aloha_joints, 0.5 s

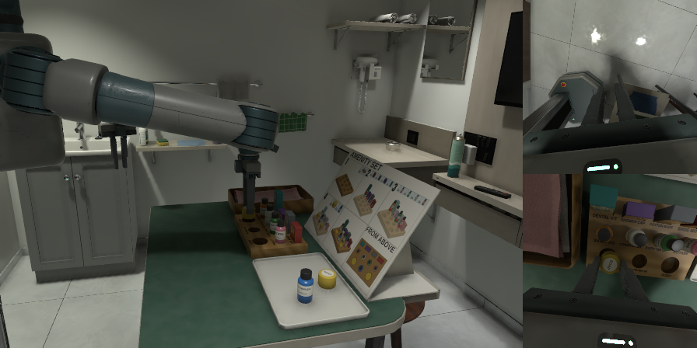R joints 77 29 -93 90 79 -81 85, 634 -138 72, -1 0 -100, -38 -93 0, 42. L joints 64 78 -79 138 -104 85 -27, 380 377 132, 0 0 -100, 100 4 0, 22. Torso joints 785. Base. Camera -16 -1094 525, 57 77 -28, 81 -59 2
[1.119, 1.353, -1.375, 2.406, -1.817, 1.476, -0.477, 0.17, 1.345, 0.507, -1.619, 1.578, 1.371, -1.418, 1.480, 0.33, 0.785, 0.000, 0.000, 0.000]

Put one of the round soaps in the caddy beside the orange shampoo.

[1.119, 1.354, -1.375, 2.406, -1.817, 1.475, -0.477, 0.17, 1.329, 0.490, -1.621, 1.555, 1.355, -1.403, 1.477, 0.30, 0.785, 0.000, 0.000, 0.000]
